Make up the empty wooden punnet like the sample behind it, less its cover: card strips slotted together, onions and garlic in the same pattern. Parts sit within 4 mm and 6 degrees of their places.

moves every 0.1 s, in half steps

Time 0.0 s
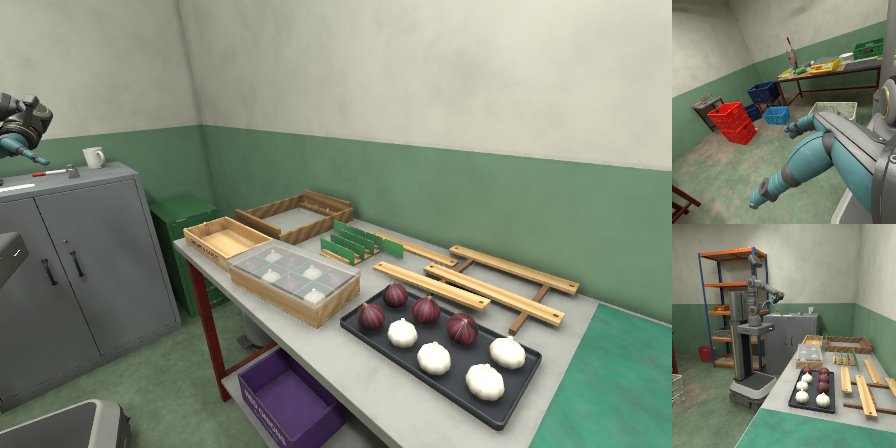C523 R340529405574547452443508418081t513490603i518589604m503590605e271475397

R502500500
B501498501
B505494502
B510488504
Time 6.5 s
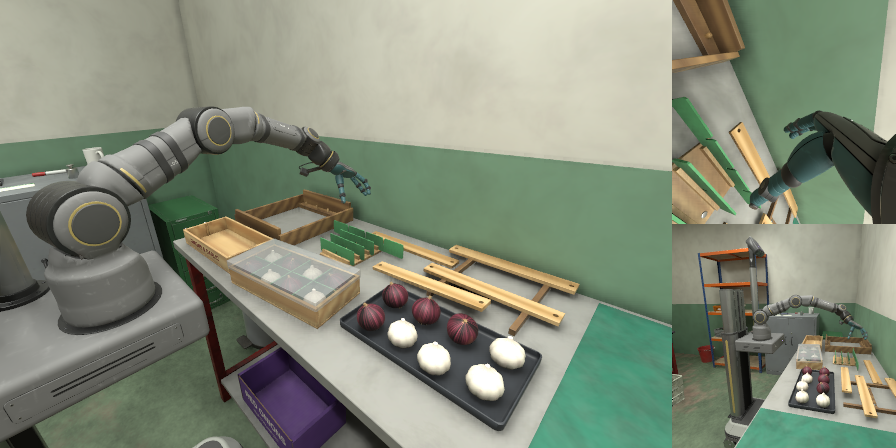C523 R513575477534587463574500567081t513490603i518589604m503590605e435516412

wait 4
R502496498
hold
hold
hold
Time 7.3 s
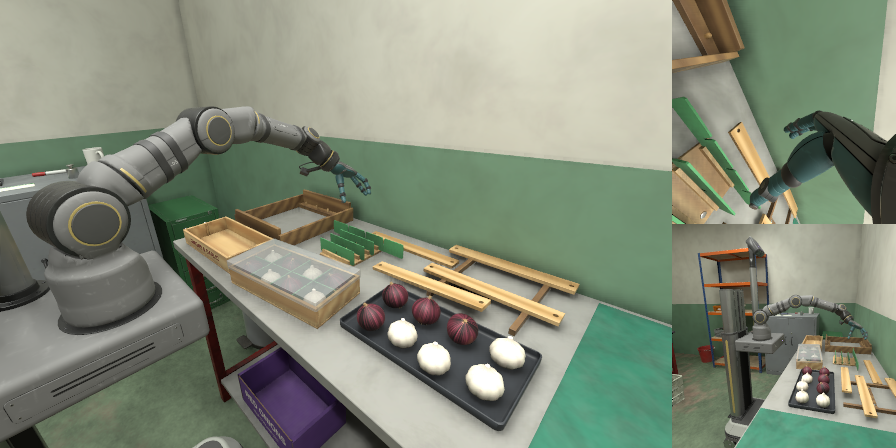C523 R513574477534587463574500567081t513490603i518589604m503590605e436516412

R501514494t500504501i500497501m500496500
R504532490t500509501i500491501m500491500
R505554485t500511501i500489501m500488500
R505568483t500513500i500488500m500488500
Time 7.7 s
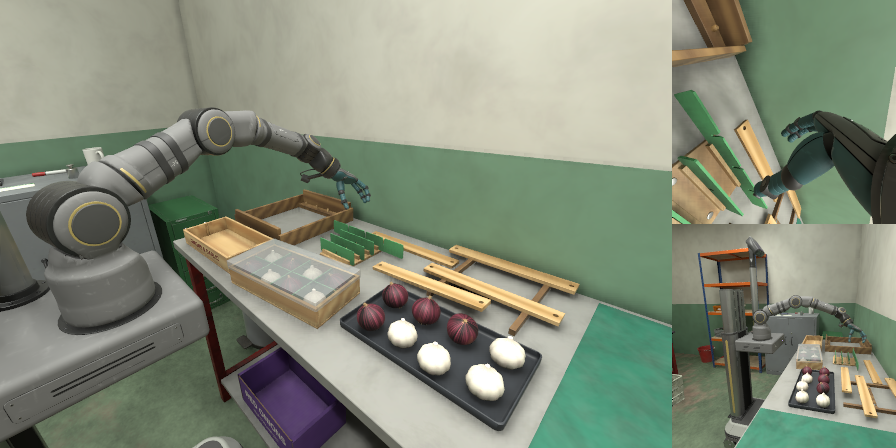C523 R513579476534587463574500567070t513498605i518580606m503581605e436517412

R504568487t500511500i500490500m500488500
R504558490t500511500i500489500m500488500
R501544494t500513500i500489500m500488500
R501530496t500512500i500489500m500488500
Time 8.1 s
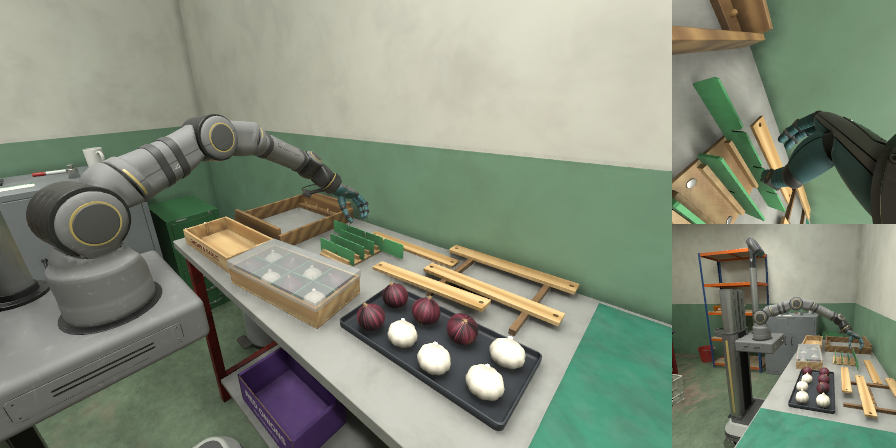C523 R514590474534587463574500567042t513512605i518567606m503566605e436520413

Rt500510500i500489500m500492500
Rt500503500i500494500m500495500
Rt500504500i500496500m500496500
Rt500503499i500497499m500498499
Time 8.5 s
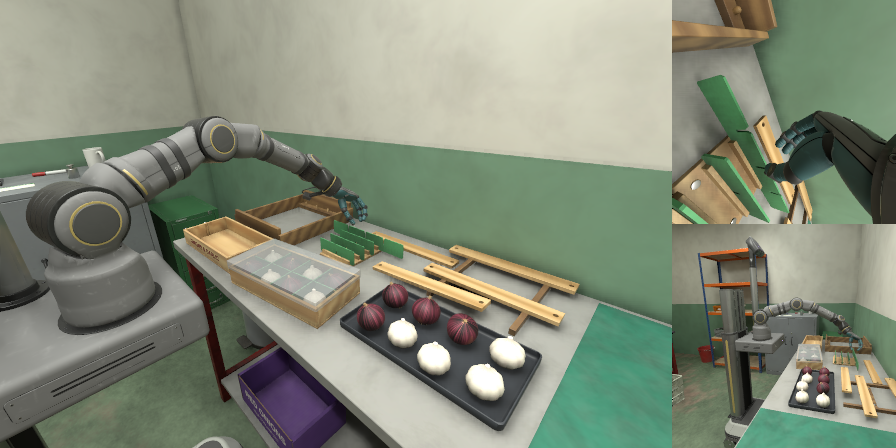C523 R514593474534587463574500567025t513520605i518557606m504558605e436521414

Rt501509498i500493498m500496499
R502502498t500501500i500500499m500499500
R503514496500498502500i500502501m500500501
R505528495
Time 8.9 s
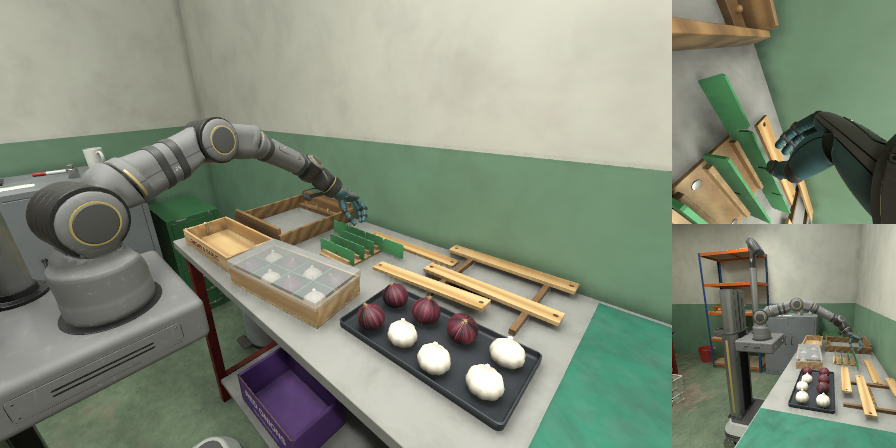C523 R514594474534587463574500568019t513523604i518556605m504556605e436521414

R507538493m500501500
R507542493
R507534493
R505526493
